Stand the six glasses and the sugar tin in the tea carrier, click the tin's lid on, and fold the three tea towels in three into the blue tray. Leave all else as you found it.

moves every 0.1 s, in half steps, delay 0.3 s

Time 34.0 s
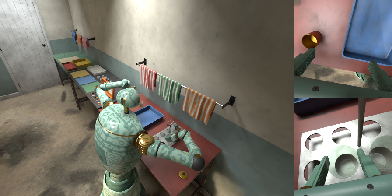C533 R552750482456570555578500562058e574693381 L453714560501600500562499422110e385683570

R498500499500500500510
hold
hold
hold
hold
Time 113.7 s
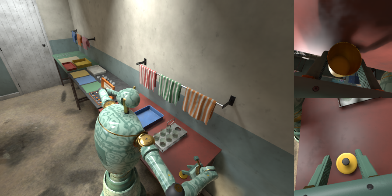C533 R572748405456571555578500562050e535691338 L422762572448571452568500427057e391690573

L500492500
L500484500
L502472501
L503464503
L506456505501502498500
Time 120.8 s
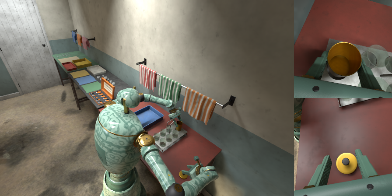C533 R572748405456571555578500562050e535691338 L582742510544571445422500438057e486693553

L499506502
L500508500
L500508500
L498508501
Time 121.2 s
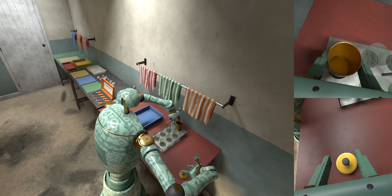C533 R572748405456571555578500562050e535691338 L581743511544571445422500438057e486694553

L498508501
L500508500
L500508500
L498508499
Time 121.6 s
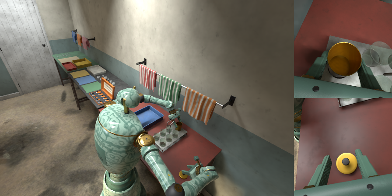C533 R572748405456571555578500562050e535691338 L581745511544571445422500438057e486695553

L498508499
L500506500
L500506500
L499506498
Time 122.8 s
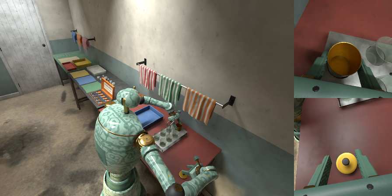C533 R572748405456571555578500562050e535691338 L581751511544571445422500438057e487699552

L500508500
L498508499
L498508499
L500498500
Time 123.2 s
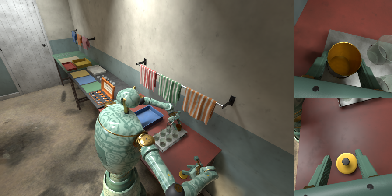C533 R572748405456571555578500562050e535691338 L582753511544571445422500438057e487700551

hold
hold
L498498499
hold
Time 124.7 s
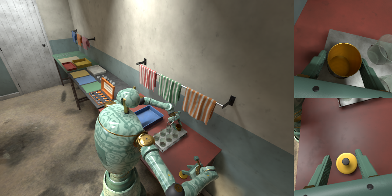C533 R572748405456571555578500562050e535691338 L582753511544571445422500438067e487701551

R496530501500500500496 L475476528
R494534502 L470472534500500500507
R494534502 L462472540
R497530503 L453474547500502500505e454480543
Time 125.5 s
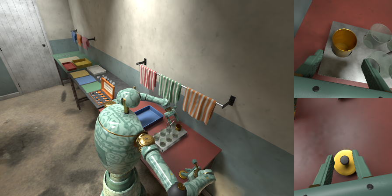C533 R571759406456570555578500562038e538691340 L571745522544571445422501438080e476696563

L463492532
L477494519
L488496510
hold
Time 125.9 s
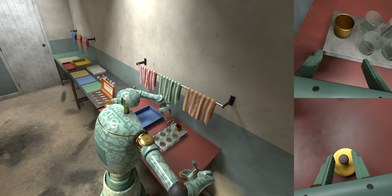C533 R571762406456570555578500562035e539691340 L560741534545571445422500437080e464693572

hold
hold
hold
hold
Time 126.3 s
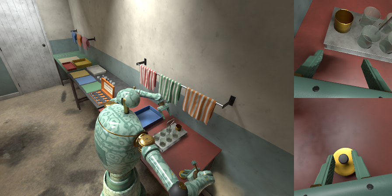C533 R571762406456570555578500562035e539691341 L557740537544571445422500438080e460693573

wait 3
R498500499500500500493
hold
R500498500500500500493
R500498500
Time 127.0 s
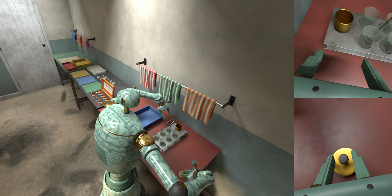C533 R571762406456571555578500562035e539691341 L557740537544571445422500438080e461693573

R500500500500500500493
hold
hold
hold
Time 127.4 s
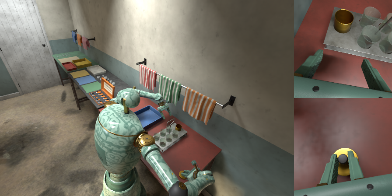C533 R571762406456570555578500562021e539691340 L557740536544571445422500438080e461693573

R501494502499500498493
R501486504499500498504
R502474508
R505462511
R509452516
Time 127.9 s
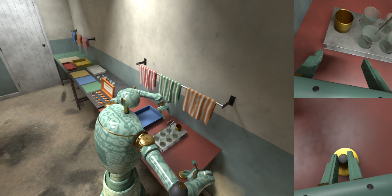C533 R571761406456571555578500562019e539691340 L557740536544571445422500438080e461693573

R511450522
R515452535
R519458551
R526468567
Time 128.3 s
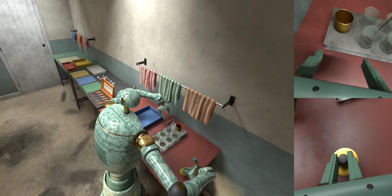C533 R572754408456571555578500562019e539691340 L557740536544571445422500438080e461693573

R529476579
R534478586
R533480592
R534482594
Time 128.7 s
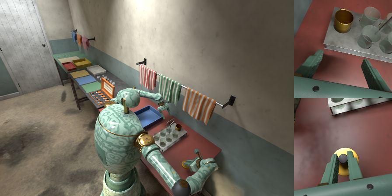C533 R576745418456571555578500563019e545690344 L557740536544571445422500438080e461693573

R533482592
R535482592e555490567
R535482592
R538480593
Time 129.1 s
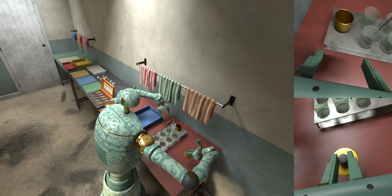C533 R583741438455571555578501563019e558690355 L557740536544571445422500438080e461693573

R535482592
R533484592
R529484592
R520488588
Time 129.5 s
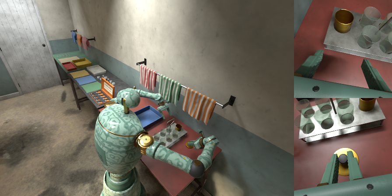C533 R591737457455571555578501563019e570688371 L557740537544571445422500438080e461693573

R508492583
R493498575
R479504571
R470506567e504498541
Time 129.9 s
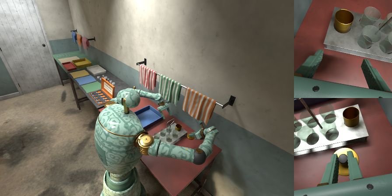C533 R597734477455571555578501563019e577688389 L557740537544571445422500438080e461693573

R464508563
R466506556
R472508546
R480504533
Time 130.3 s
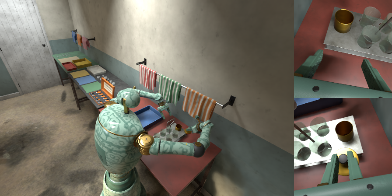C533 R593734492455571555578500563019e579688401 L557740537544571445422500438080e461693573

R487502520
R492498509
hold
hold
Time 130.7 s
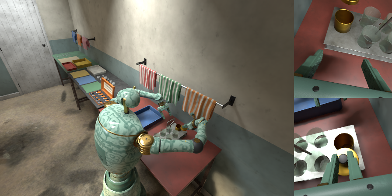C533 R587736503456571555578500562019e579689407 L557740537544571445422500438080e461693573

hold
R495500504499500498500
R491502511
R485504519
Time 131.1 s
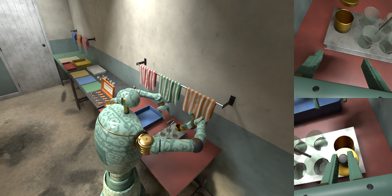C533 R587736504456571555578500562019e579689408 L557740537544571445422500438080e461693573

R478506525
R474508531
R474510533
R477510528
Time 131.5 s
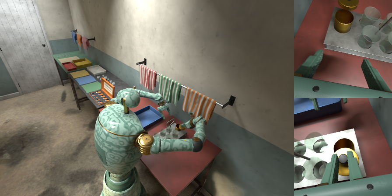C533 R584737507456571555578500562019e579689410 L557740537544571445422500438080e461693573

R483508520
R491506511
R495504506
R498502501
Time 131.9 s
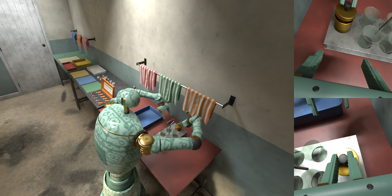C533 R579739513456571555578500562019e579690414 L557740537544571445422500438080e461693573

hold
hold
hold
hold
hold
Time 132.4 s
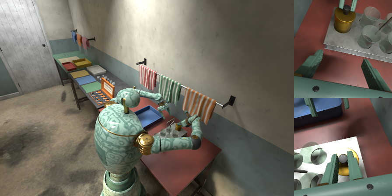C533 R579740514456571555578500562019e579691416 L557740537544571445422500438080e461693573

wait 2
R500500500
R500502500
R498504499
hold
R499502498
R500502500
R500504500
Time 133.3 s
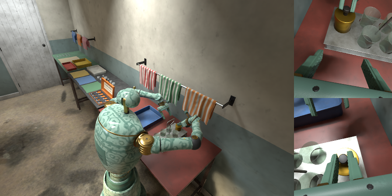C533 R579741514456571555578500562019e579691416 L557740537544571445422500438080e461693573

R498504501
hold
R499502498
R499504498
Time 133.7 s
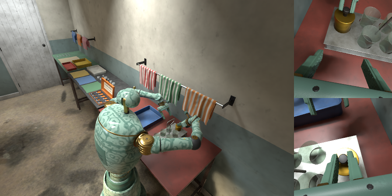C533 R579742514456571555578500562019e579692416 L557740537544571445422500438080e461693573

hold
R500506500
R500508500
R499510498
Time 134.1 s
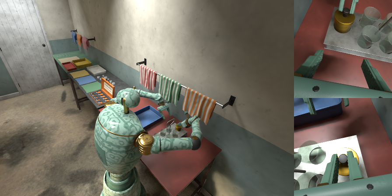C533 R579742514456571555578500562019e579692416 L557740537544571445422500438080e461693573

R500500500
hold
hold
R498500499
hold
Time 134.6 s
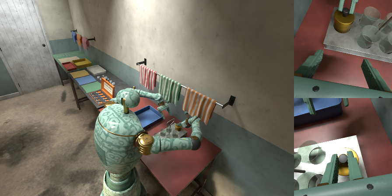C533 R579742514456571555578500562019e579692416 L557740536544571445422500438080e461693573

hold
R499500498500500500490
hold
hold
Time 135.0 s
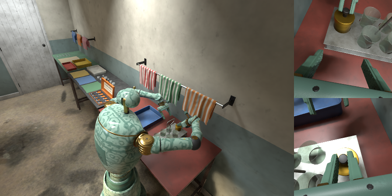C533 R579742514456571555578500562019e579692416 L557740536544571445422500438080e461693573

R500502500
R500504500
R498506501
hold
R499508498
R499510498
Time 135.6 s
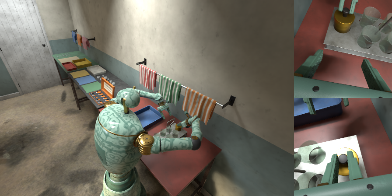C533 R579742514456571555578500562018e579692416 L557740536544571445422500438080e461693573

hold
R500512500
R500514500
hold
R498514499
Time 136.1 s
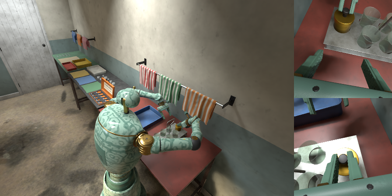C533 R579742514456570556578499562018e579693416 L557740536544571445422500438080e461693573

R498516499
hold
R499518498
R499520498
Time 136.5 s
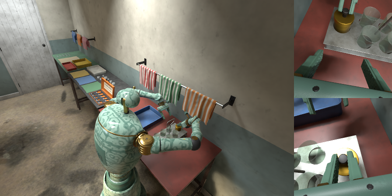C533 R579742514456570556578499562018e579693416 L557740536544571445422500438080e461693573

hold
R498518499
R498518499
hold
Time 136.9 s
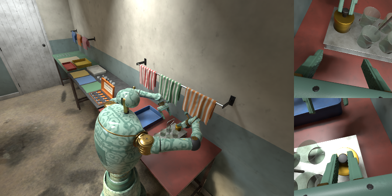C533 R579743514456570556578499562019e579693416 L557740536544571445422500438080e461693573

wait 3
R498512499
R498508499
R498504501
R498500501
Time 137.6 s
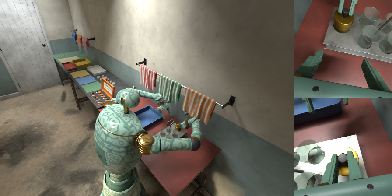C533 R579744514456570556578499562018e579694415 L557740536544571445422500438080e461693573

R498496499
R498492499
R500490500
R500490500
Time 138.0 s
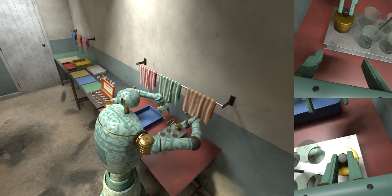C533 R579743514456571555578499562018e579693416 L557740537544571445422500438080e461693573

hold
R499496498
hold
hold
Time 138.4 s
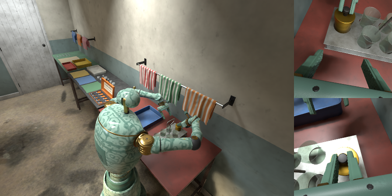C533 R579742514456571555578500562018e579692416 L557740537544571445422500438080e461693573

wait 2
R498500501
R498502501
R499506498
R499506498
R499506498
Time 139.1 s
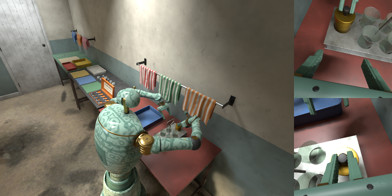C533 R579742514456571555578500562018e579692416 L557740537544571445422500438080e461693573

R498504501
R498504501
hold
R499502498
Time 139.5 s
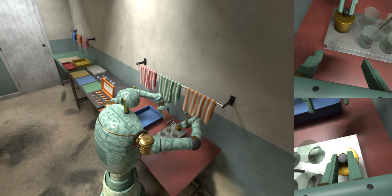C533 R579743514456571555578500562018e579693416 L557740537544571445422500438080e461693573

R500498500
hold
hold
hold
hold
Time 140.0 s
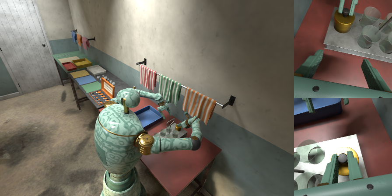C533 R579743515456571555578500562018e579693416 L557740537544571445422500438080e461693573

hold
R498500499500500500527
hold
hold
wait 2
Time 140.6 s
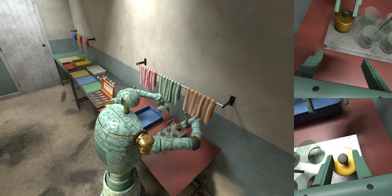C533 R579744515456571555578500562046e579693416 L557740537544571445422500438080e461693573

R499498498
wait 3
R503494497 L494494500499498498497
R506488492 L486490502496494495500
R508480485 L474486505493488490500
R512474478 L465480508489482484497
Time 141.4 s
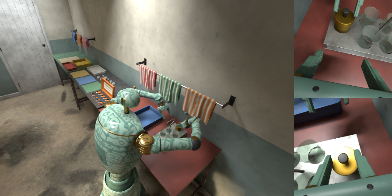C533 R579743514456571555578500562045e579693416 L557740537544571445422500437080e461693573

R517466472 L457472510488478481500
R520460467502502499504 L451468512486474479497
R516462464505506503500 L448468513485474477500
R514466463507512504503 L446468514485474477497
